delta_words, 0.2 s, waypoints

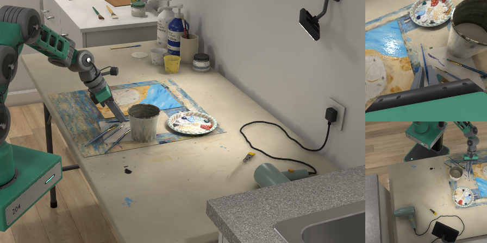R -184 972 1942, 51 85 13, 24 0 -97, 14. Camera 994, 2 45 89, 100 -4 0

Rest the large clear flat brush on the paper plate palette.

R right 2 up 6 away 1 open 7
